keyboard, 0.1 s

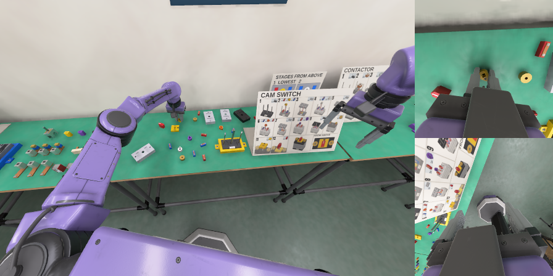R 425 328 289, 0 100 0, 65 0 -76, 94. L -168 569 618, 2 99 14, 99 0 -12, 20. Base. Camera 586, 0 77 63, 100 0 0

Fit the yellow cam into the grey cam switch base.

L> r12 x20
